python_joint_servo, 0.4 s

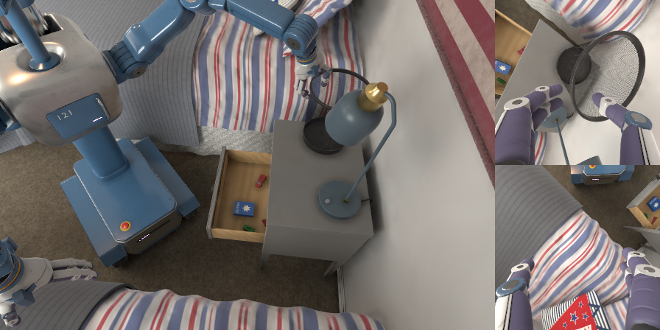R joints 134 0 43 0 -90 -90, 662 -225 619, 0 0 -100, 0 100 0, 126, tips 0 -75 146, 12 74 147, -12 74 147. L joints 154 42 64 -58 -71 -117, 548 646 596, 11 39 -91, 23 88 41, 44, tips 0 31 146, 12 -30 147, -12 -30 147. Torso joints 489. Camera 990 -12 1256, -43 37 -83, 63 78 2
right.servo_j([2.339, 0.000, 0.751, -0.002, -1.568, -1.570])
right.gripper.move(0.126)
right.move_thumb(0.000, -0.075, 0.146)
right.move_index(0.012, 0.074, 0.147)
right.move_middle(-0.012, 0.074, 0.147)
left.servo_j([2.688, 0.740, 1.114, -1.016, -1.234, -2.049])
left.gripper.move(0.044)
left.move_thumb(0.000, 0.031, 0.146)
left.move_index(0.012, -0.030, 0.147)
left.move_middle(-0.012, -0.030, 0.147)
torso.move(0.489)

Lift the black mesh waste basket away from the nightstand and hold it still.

right.servo_j([2.338, 0.000, 0.750, -0.001, -1.569, -1.570])
left.servo_j([2.652, 0.769, 1.147, -1.044, -1.174, -2.014])
left.gripper.move(0.025)
left.move_thumb(0.000, 0.019, 0.146)
left.move_index(0.012, -0.018, 0.147)
left.move_middle(-0.012, -0.018, 0.147)
